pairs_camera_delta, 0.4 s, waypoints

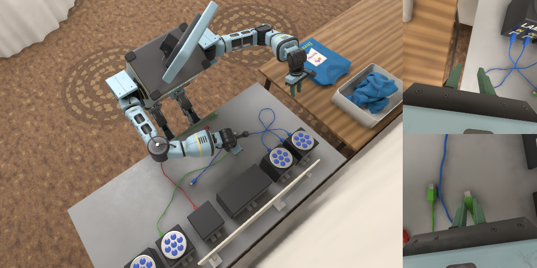R 184 76 1313, 33 28 90, 55 72 -42, 15. L 505 -223 1310, 25 68 69, -79 55 -26, 36. Base. Camera 1233, -4 -47 -88

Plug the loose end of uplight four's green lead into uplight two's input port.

R: position x=-60 y=+27 z=-53 rotation rx=+0.7 ry=+5.2 rz=+10.0 grip=-15 | L: position x=+0 y=+0 z=+0 | base forward=+0 left=+0 turn_left=+0.0
